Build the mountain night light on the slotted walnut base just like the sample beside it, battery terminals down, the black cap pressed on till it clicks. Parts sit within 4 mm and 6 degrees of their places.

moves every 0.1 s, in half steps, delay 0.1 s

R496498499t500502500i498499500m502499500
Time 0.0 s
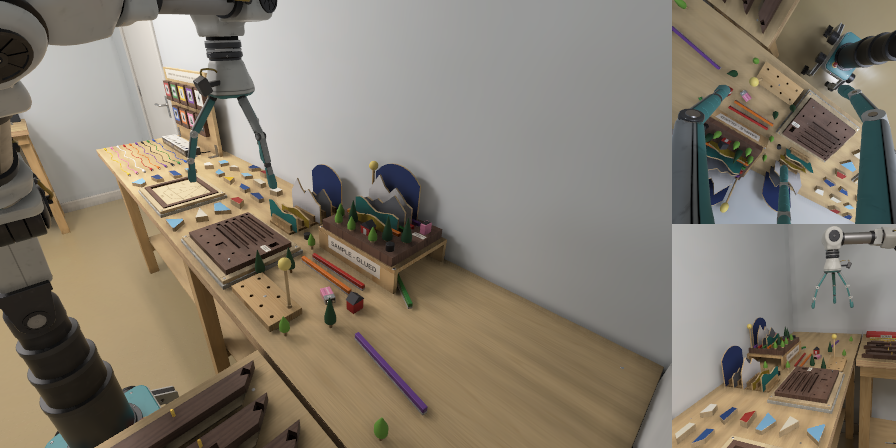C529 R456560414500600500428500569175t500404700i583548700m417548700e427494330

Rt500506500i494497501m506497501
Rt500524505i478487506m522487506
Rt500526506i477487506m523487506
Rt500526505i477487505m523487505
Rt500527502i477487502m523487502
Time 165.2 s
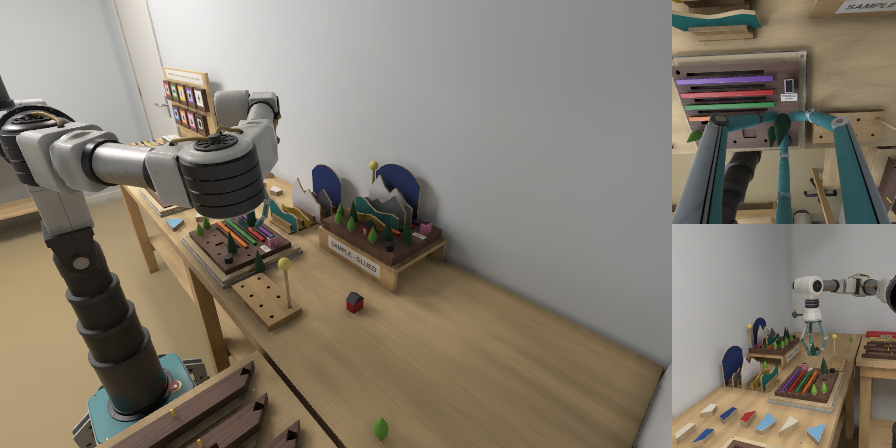C529 R442609452501600500516500401020t500483699i513507699m485509699e464543367

R367530576501474502500
R375542569501476502500
R391548559501478502500
R421552542501484502500e502526585
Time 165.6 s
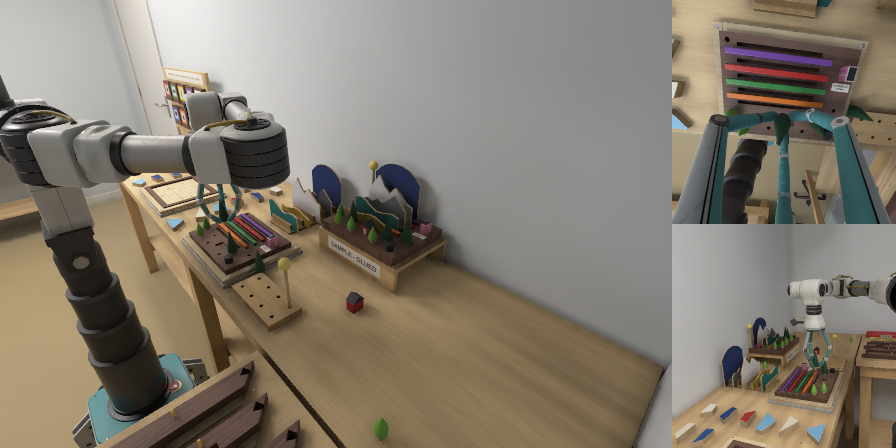C529 R420613465501600500531500405020t500483699i513507699m485509699e469544392

R451550526
R478534511
hold
hold
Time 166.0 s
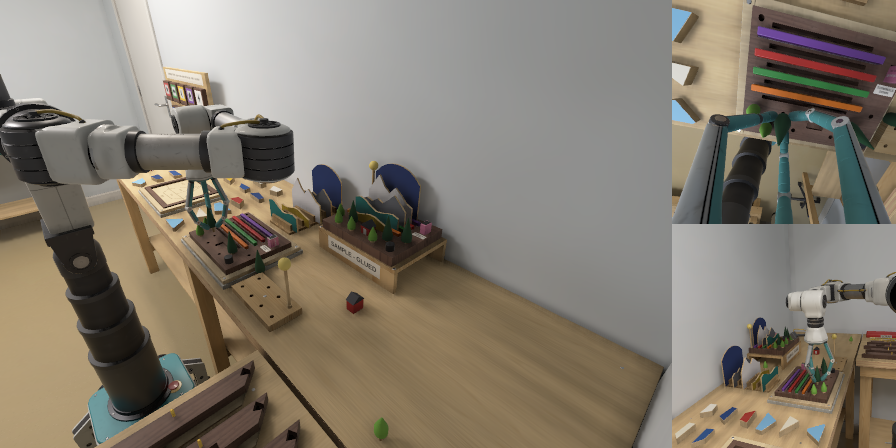C529 R410621470500600500538500407020t500483699i513507699m485509699e469548405

hold
hold
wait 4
R497500499503498501500
R501504497504498507500
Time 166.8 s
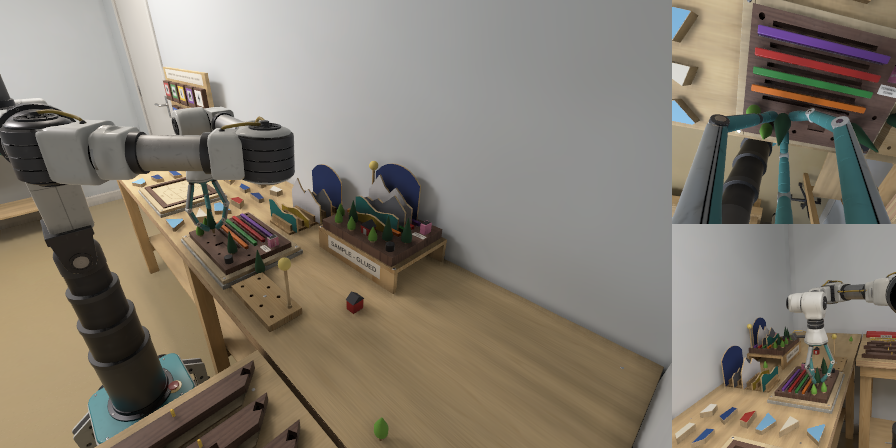C529 R410622470500600500538500407020t500483699i513507699m485509699e469548405

R503508495505498509500
R501510496504500507500
R499510498
R496510501
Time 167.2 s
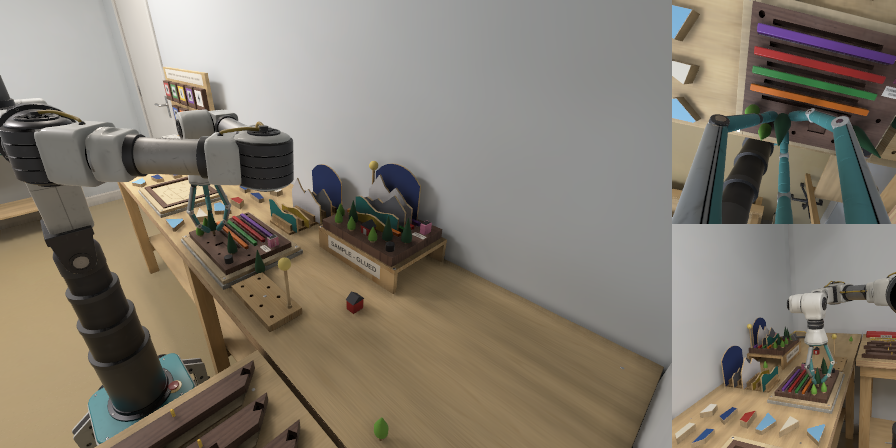C529 R410623470496600503539504408020t500483699i513507699m485509699e469550400

R496510501
R496510501
R498510501
R498510501
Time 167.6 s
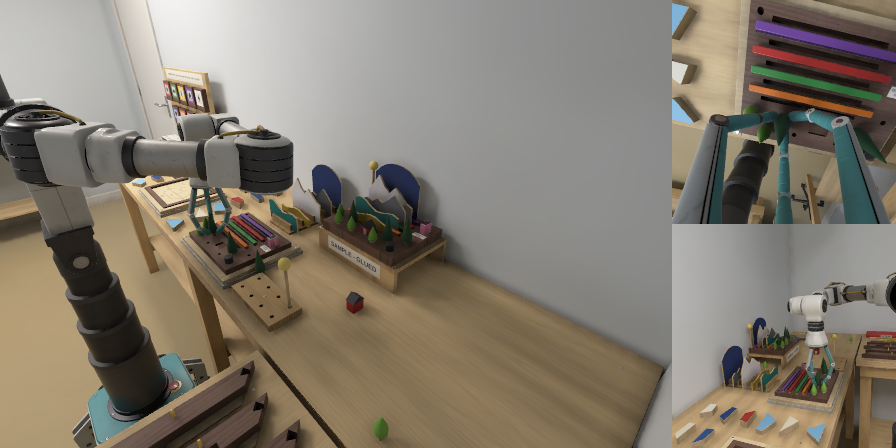C529 R410625470495600503539505408020t500483699i513507699m485509699e469551400

R498510501
R496508501
R496506501
hold
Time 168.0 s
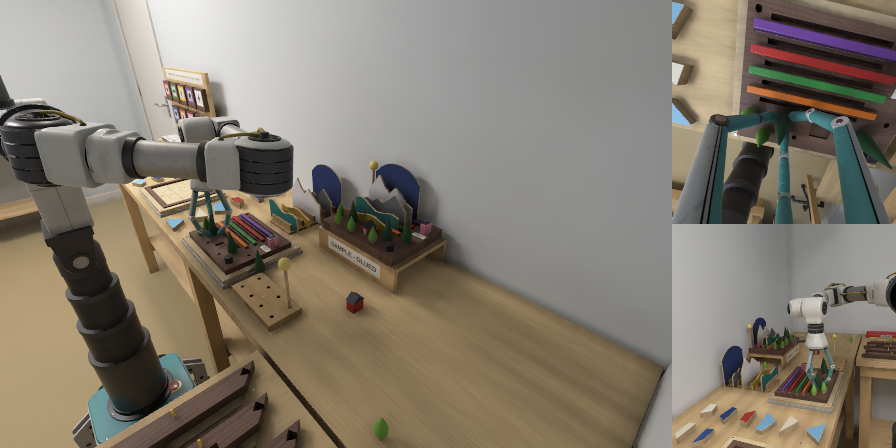C529 R410627470495600503539505408020t500483698i512507699m485509699e469552400

R498498501
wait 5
Rt500512496i481490492m518489492
Rt500505498i491495497m508495497
Rt500499500i501500500m500500501
Rm499501500
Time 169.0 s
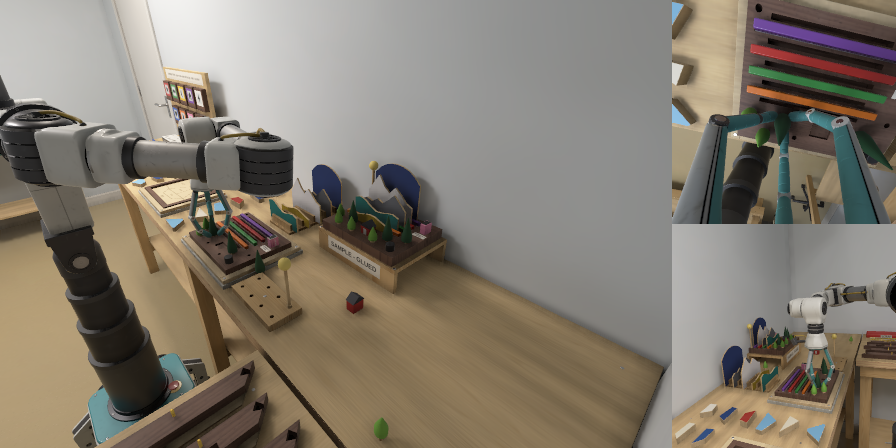C529 R410627470495600503539505408020t500482698i512507699m485509699e469552400

Rt500499500i502501500m499501500
Rt500498500i502501500m499501499
R496498499t500497500i502501500m498501500
hold
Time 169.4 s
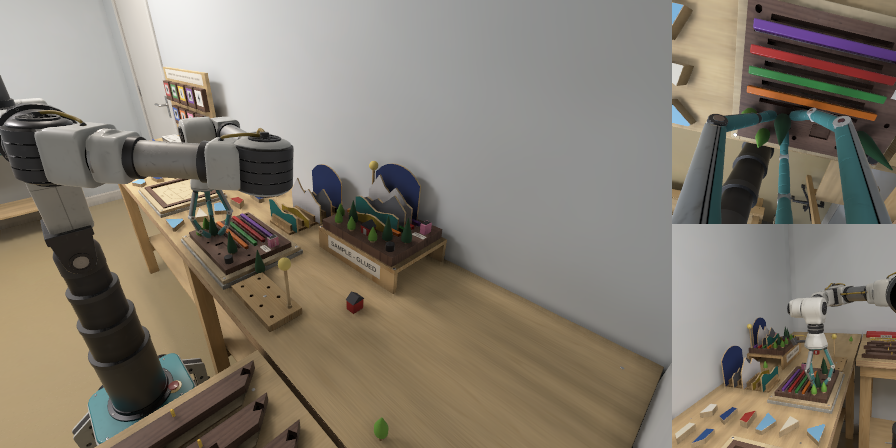C529 R410627470495600503539505408025t500480698i515509700m483510699e469552400

Rt500500501i503502500
Rt500500501i504502500m499500500
hold
Rt500499500m499500500
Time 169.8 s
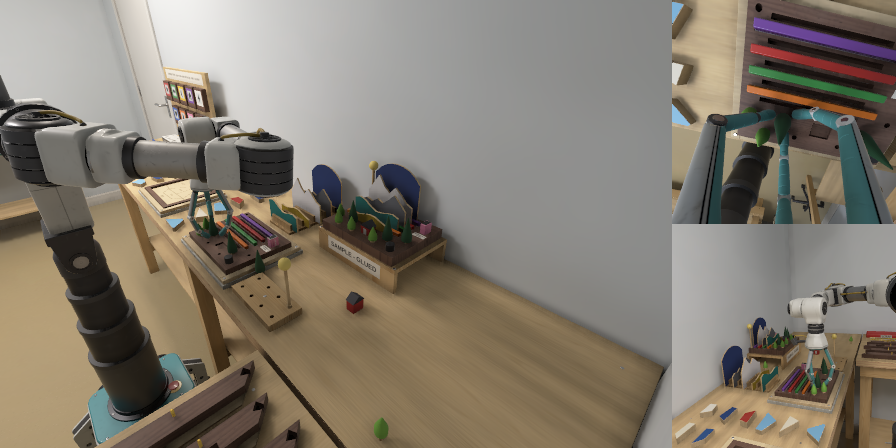C529 R410627470495600503539505408031t500478699i519511700m481511699e469552400

hold
Rt500499500
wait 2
R498476501t500499500m499501500
R497450499
R501414496
R507392487500502500500
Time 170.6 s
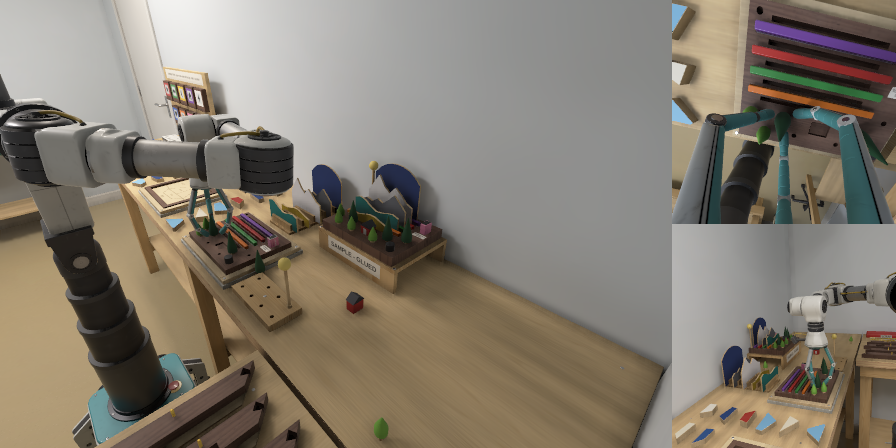C529 R410624470495600503539505408033t500477699i520511700m480512699e469550399

R525382465500506500500
R542386439498510501500
R564410411497516499500
R577434392497518499500e464476325
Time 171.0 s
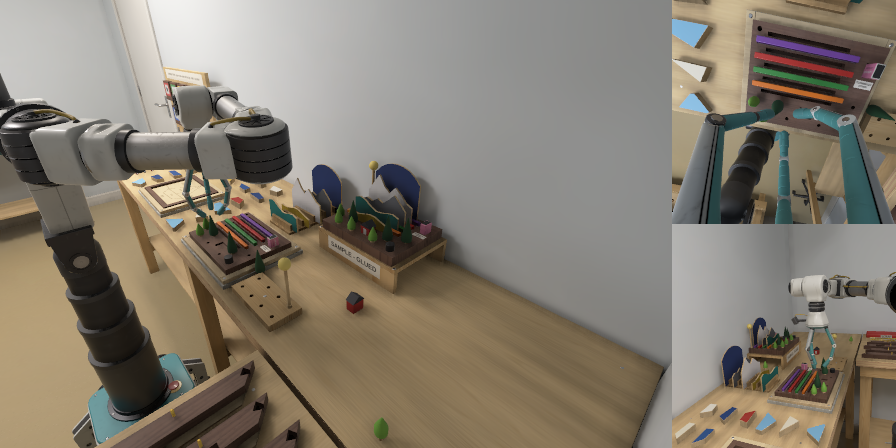C529 R414606465495600503536505407034t500476699i520511700m480512699e469542392

R586456381497520499500
R589464376497520499500
R589470376497522499500
R589474378497522499500
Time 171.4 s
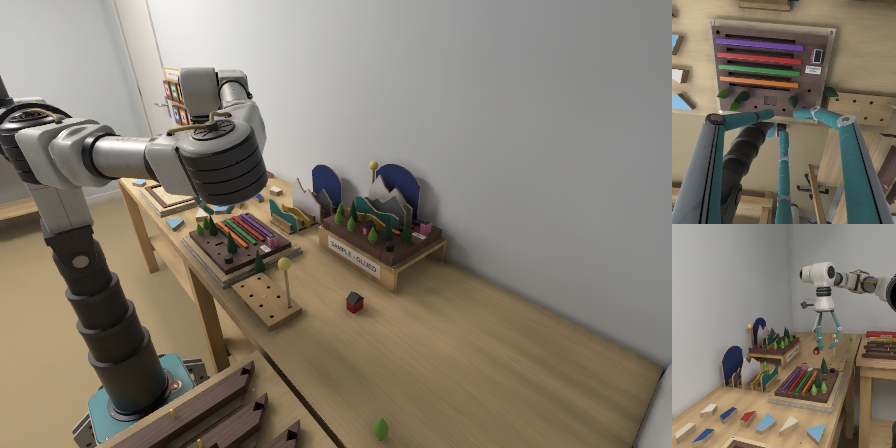C529 R429596446496600503525504403034t500476699i520511700m480512699e462539363

R589478378497522499500
R589482376496520499500
R591488375496522499500e398512389
R591492375495522497500e403512405
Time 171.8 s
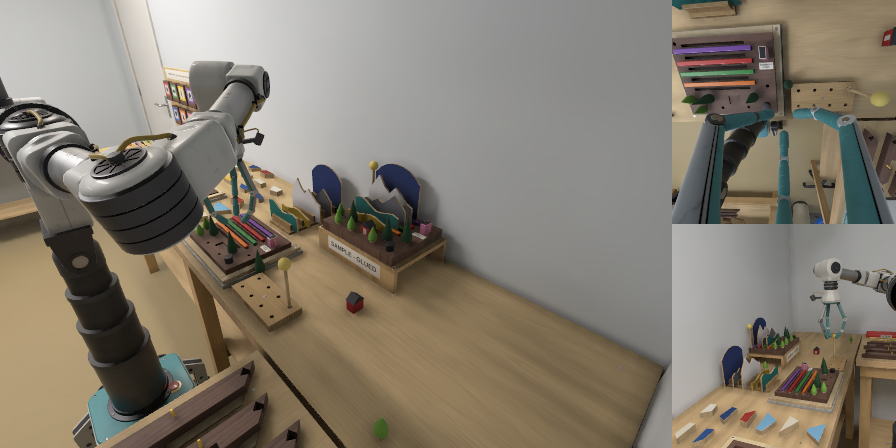C529 R445593425496600503513504401034t500476699i520511700m480512699e446540337

R591496375497522497500e410514419
R591496375497522497500e416512434
R591498375497522499500
R590500373497522499500
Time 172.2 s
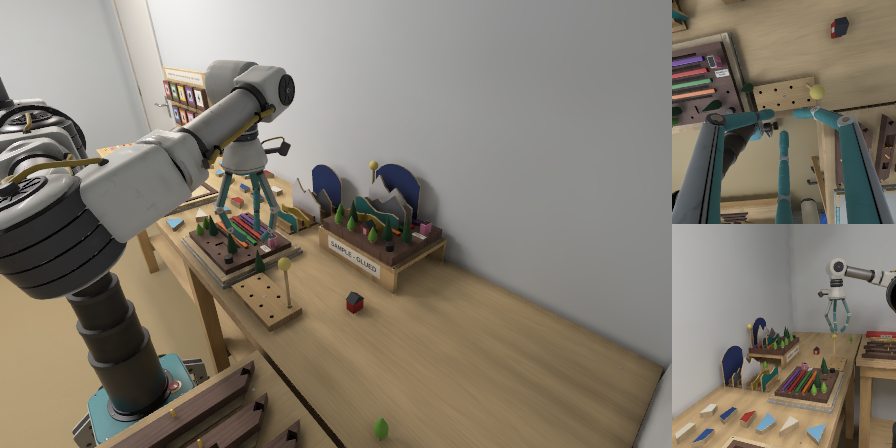C529 R461592404497600502500502400034t500476699i520511700m480512699e431542323

R593500374497520497500
R591502375497520497500e461504477
R591512375497520497500e469504482
R589524378497522497500e474504485
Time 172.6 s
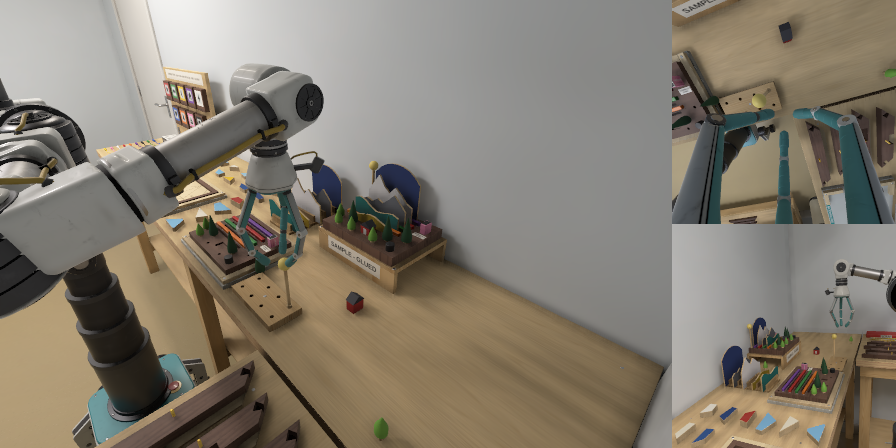C529 R477592382498600502488501401034t500476699i520511700m480512699e422543317

R587538378497522497500e485500492
R584550381497520497500e492500496
R581560384497520497500e500502500
R582564388499518496500e510502505
